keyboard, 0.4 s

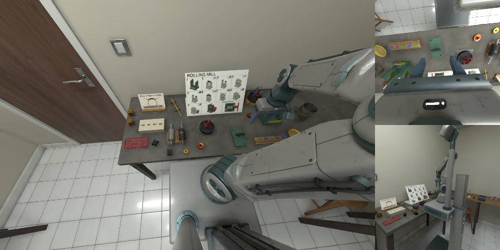R 331 473 326, 0 100 0, -100 0 -8, 62. Base. Camera 1565, 0 85 53, 100 0 0

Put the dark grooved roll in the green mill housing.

> a95 f44 w13
